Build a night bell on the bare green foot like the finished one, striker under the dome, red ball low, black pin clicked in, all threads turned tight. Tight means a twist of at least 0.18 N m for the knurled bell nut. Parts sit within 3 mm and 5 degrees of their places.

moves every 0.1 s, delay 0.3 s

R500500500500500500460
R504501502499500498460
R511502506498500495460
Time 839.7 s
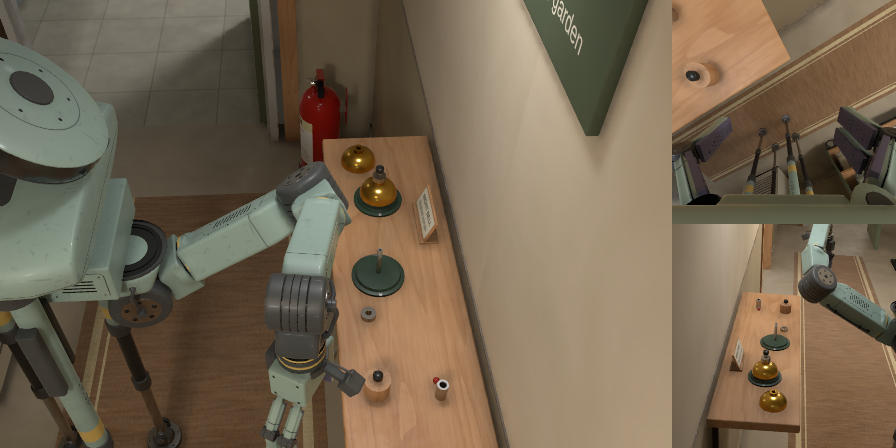C547 R494726368502600495456496410120e494703453

R521504512496499491460
R529505516494499487460
R535506519494499484460
R536506520493499483461
R538507521493499482500
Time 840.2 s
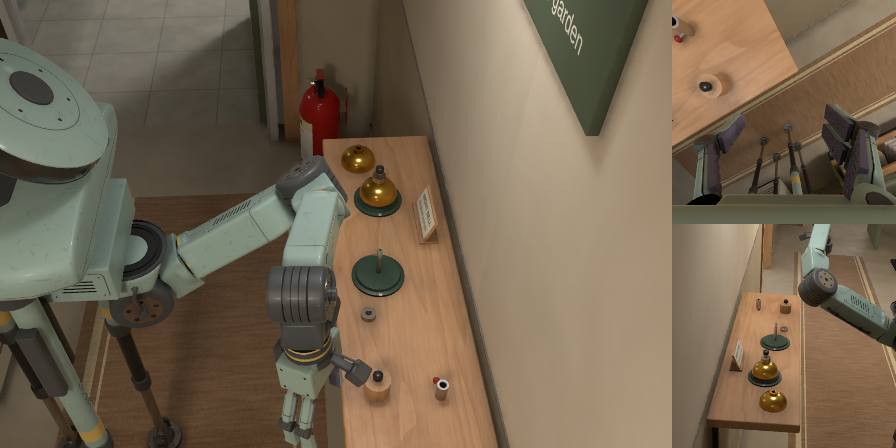C547 R500727371511599491457496410092e493704457

R538507520493499482500e496520534
R538507520493499483500e495523534
R538507521492499483500
R538508521492499482500
R537508520492499482500
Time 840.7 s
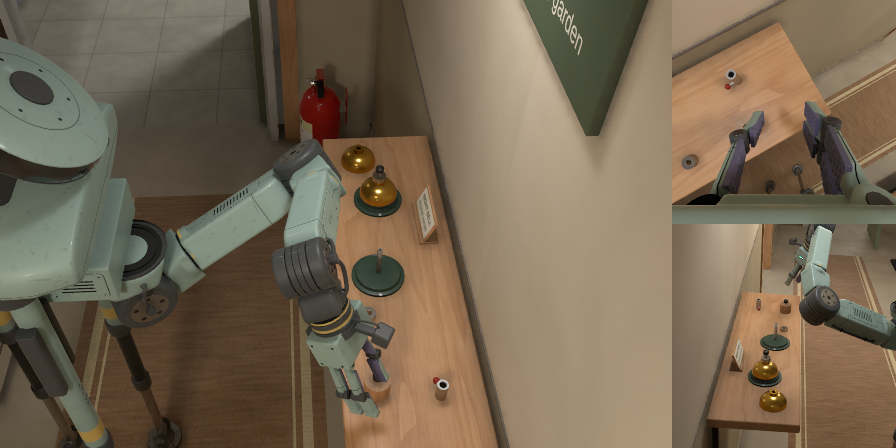C547 R519731382541589480457499410048e491711475

R536510519493500483500
R533512519494500485500
R524513514495499489500
R514513508497499493500
R506510503
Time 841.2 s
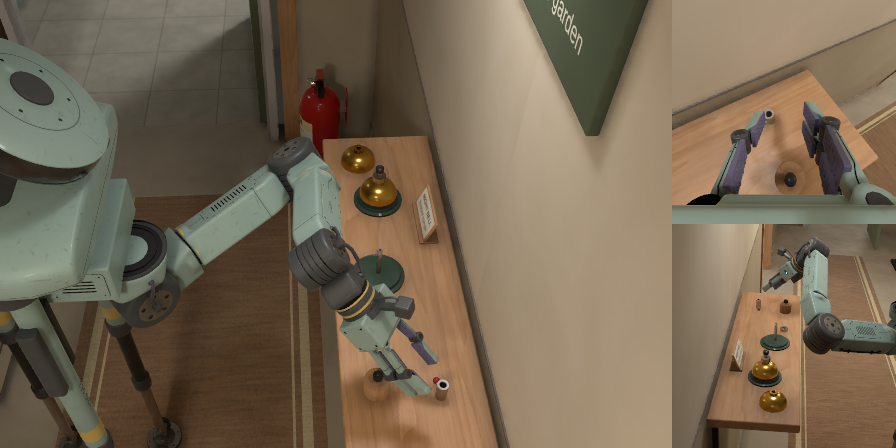C547 R538735392566569469458500409049e486724493

hold
R500501500500500500500
hold
hold
hold
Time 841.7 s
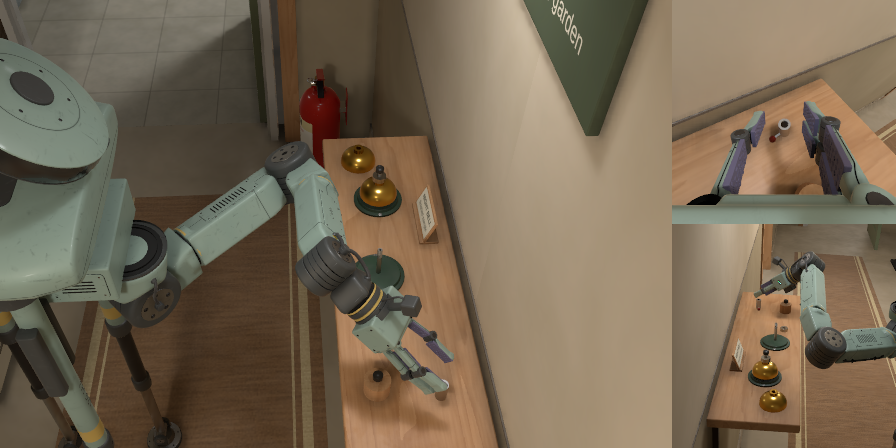C547 R544740396572562468459500409048e483732499

hold
R501507499
R503515498
R504520498
R504520498
R503517498
R502514499
